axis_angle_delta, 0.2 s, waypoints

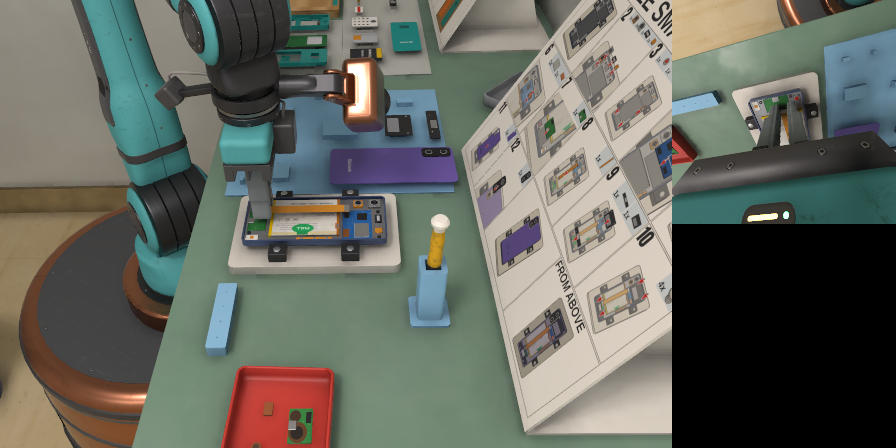R 378 -215 904, 0 1 -100, -35 94 1, 11. Camera 679 -702 1364, -30 69 -66, 93 37 -3

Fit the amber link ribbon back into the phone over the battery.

position: 0.0 -0.1 -0.5; rotation: -0.98 -0.17 0.10 0.4; gripper: 0.8
